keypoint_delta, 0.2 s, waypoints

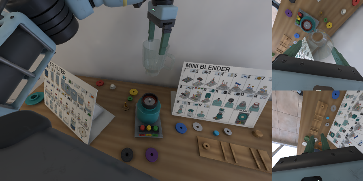R 444 222 111, 0 100 0, -32 0 95, 22. L 75 181 399, -1 100 0, -26 0 97, 101. Base. Head 22 48. Camera 557, 0 74 67, 100 0 0

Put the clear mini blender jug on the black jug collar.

R500500500 L500499500501501495499501504 B497518503
